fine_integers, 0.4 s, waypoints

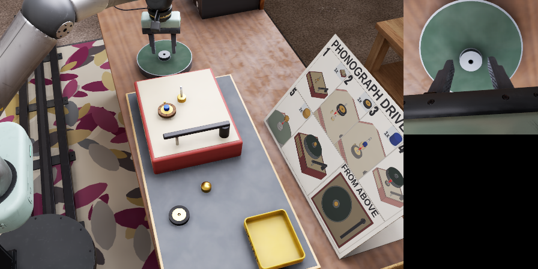R 587 303 858, 0 0 -100, -97 25 0, 52. Base. Camera 433 -662 1628, 17 61 -78, 96 -28 0
58741,30281,85770,-19159,24863,13,5195,0,0,0

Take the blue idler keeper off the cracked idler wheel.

57456,23320,90537,-19174,24860,10,3277,2,12,0
